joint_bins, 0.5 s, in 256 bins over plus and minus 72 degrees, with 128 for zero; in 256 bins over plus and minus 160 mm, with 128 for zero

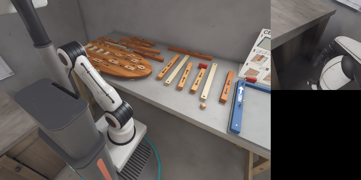R joints -88 37 104 70 29 -88, -53 638 580, -30 -8 -95, -27 96 0, 18, tips 21 39 176, 22 95 178, 8 61 105, -14 57 94, -31 56 84. Torso joints 267. Base. Camera -234 -299 1409, 60 41 -69, 55 -83 -1

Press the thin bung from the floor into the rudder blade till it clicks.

128 128 128 127 128 129 34 128 128 128 129 128 128 128 128 128 128 128 128 128 128 128 92 128 128 128
